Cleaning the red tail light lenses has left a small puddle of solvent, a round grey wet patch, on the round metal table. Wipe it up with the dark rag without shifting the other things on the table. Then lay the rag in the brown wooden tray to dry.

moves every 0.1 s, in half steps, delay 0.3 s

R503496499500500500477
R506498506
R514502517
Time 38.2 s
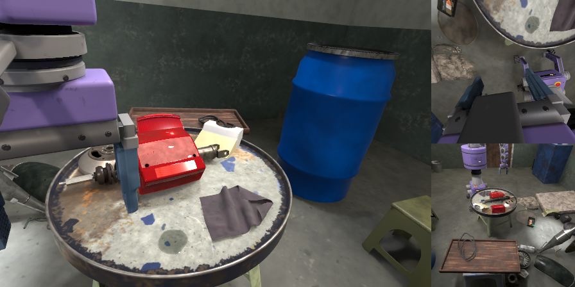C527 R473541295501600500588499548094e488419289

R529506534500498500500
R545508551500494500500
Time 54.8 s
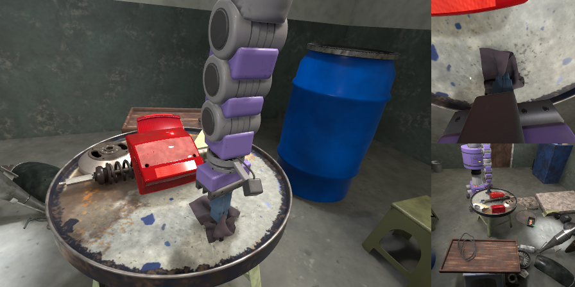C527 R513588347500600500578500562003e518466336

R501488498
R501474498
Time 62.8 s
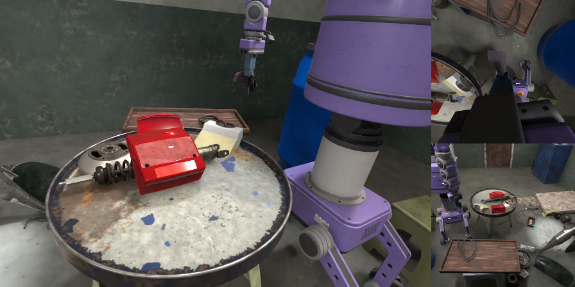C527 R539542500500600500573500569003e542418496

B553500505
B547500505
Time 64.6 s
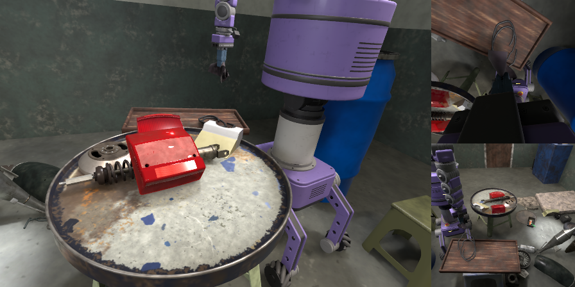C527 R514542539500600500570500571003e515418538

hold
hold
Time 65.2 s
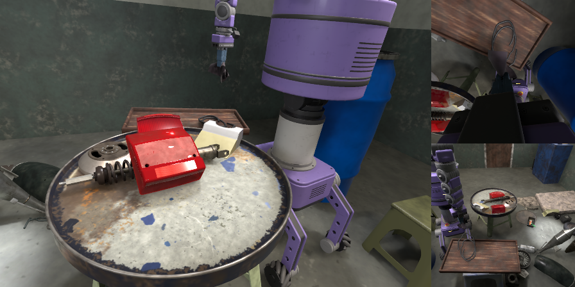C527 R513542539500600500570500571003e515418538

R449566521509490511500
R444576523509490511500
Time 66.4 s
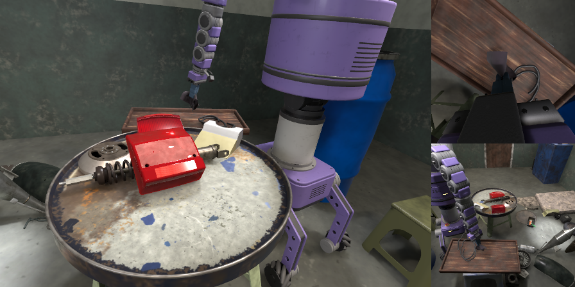C527 R479587551478597513556501583003e503463538

R468554456504498506500
R474544458
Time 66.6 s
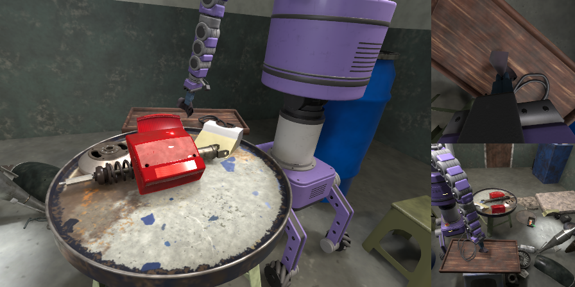C527 R474596550474595516553501585003e501474536

R483536461
R484526472
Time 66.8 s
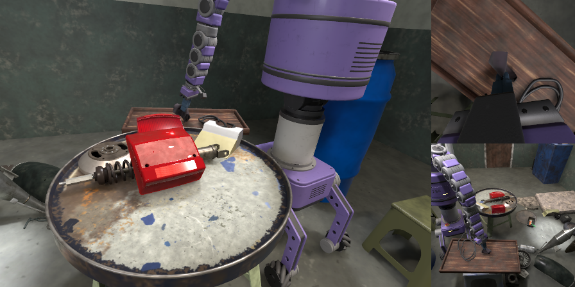C527 R469603546471594517552500586003e499482532

R490516480
R497508484
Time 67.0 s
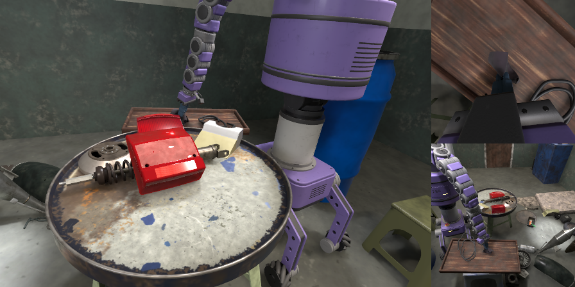C527 R467608541471594517551500586003e497488527

R499502491
hold
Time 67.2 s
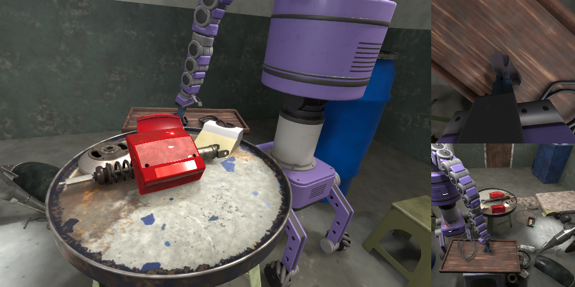C527 R465610539471594517551500586003e496491523

hold
hold
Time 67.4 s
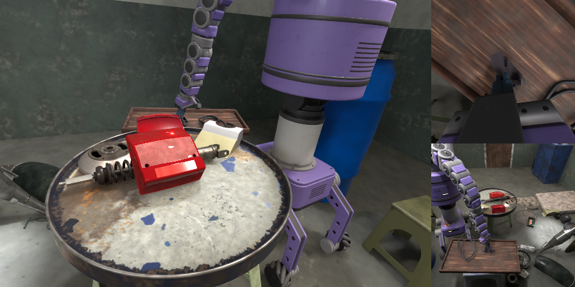C527 R465611537471594517551500586003e495493521

hold
R500496500500500500540
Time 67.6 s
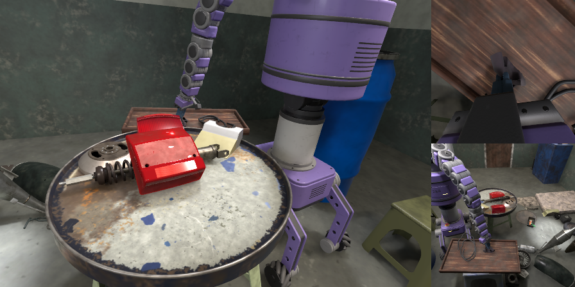C527 R465612537471594517551500586003e495493521

R500496500500500500540
R503496499499500502538
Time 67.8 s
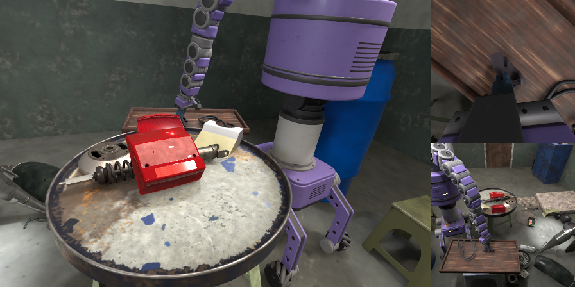C527 R465612537471594517551500586003e495493521

R503496499
hold
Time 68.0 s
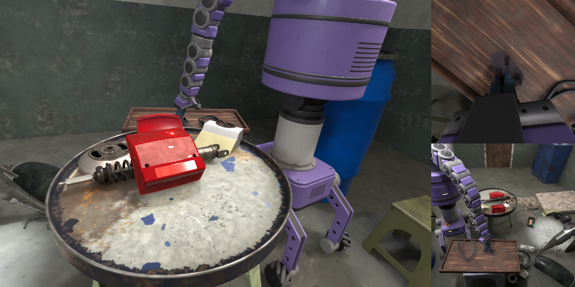C527 R465611537471594517551500586013e495493521

hold
hold
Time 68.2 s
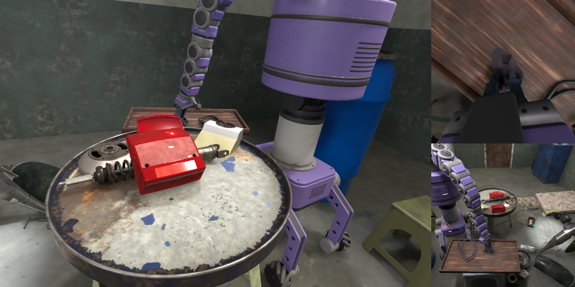C527 R465611537470594517551500586031e495493521

hold
hold
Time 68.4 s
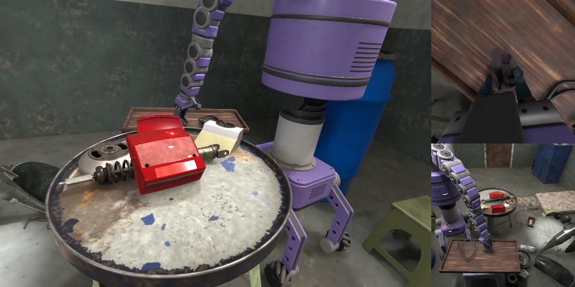C527 R465611537470594517551500586047e496493522

R503490499
R505480497e490484492
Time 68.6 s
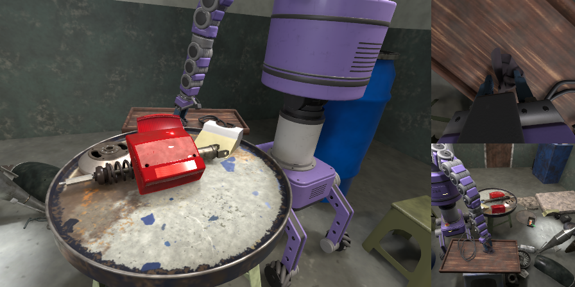C527 R465611537470594517551501586047e496493522

R510460495e485464493
R516442490e486446497
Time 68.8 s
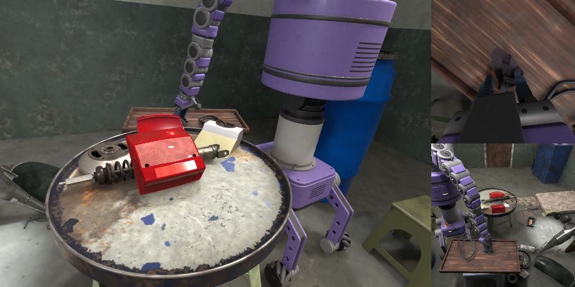C527 R465611537470594517551501586047e496493522

R518422489e489424503
R527414484e493414502
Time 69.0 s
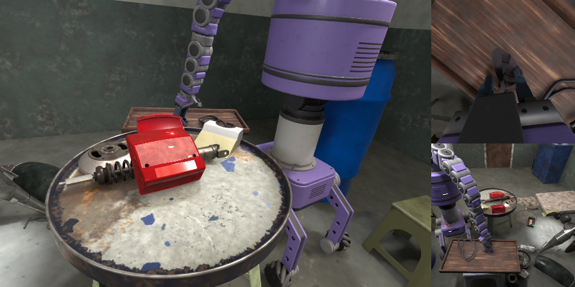C527 R466609537470594517551501586047e495491521

R533408482501500498500
R538412481
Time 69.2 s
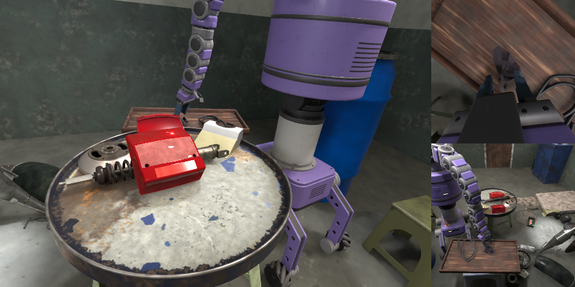C527 R468602536470594517551501586047e494485521

R539418477
R536424480
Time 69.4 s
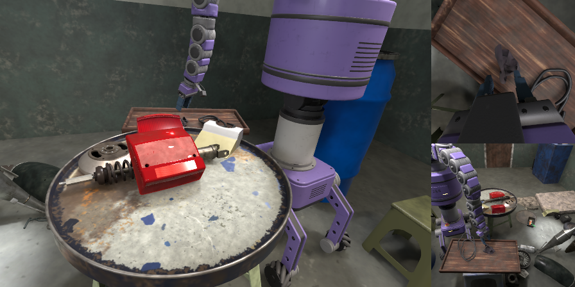C527 R471593534470594517551500586047e493475521

R532438481
R527452484
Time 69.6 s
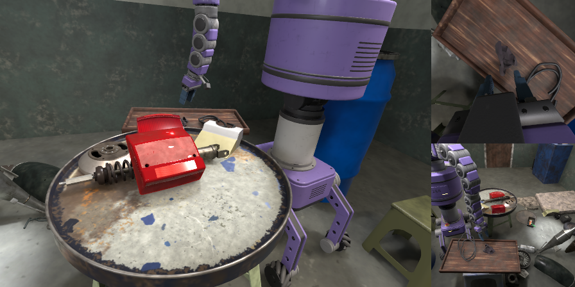C527 R475583532470594518551500586047e493466520

R518466489
R513476494e497480489
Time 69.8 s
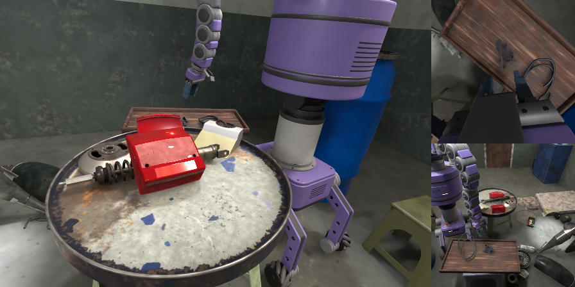C527 R478576529470594518551500586047e494458519

R507486498
hold
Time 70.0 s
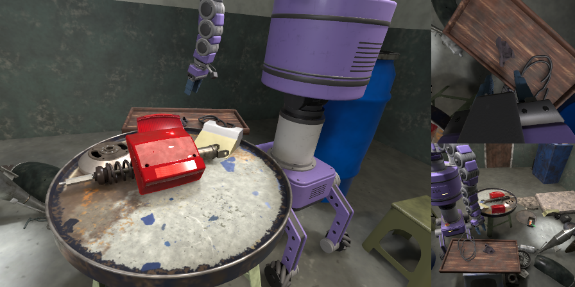C527 R481571528471594518551500586047e495453518

hold
hold
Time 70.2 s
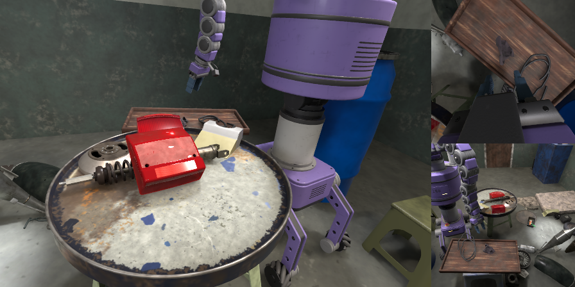C527 R482569527471594518551500586047e495451518

hold
hold
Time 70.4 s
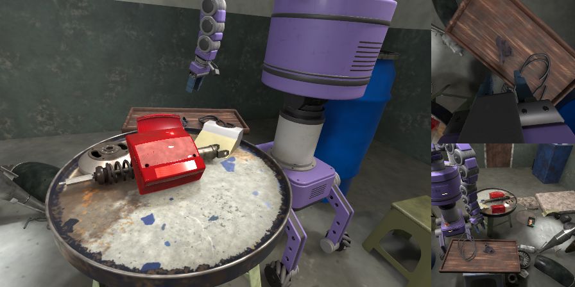C527 R482569527471594518551500586047e495450518

R500496500
hold
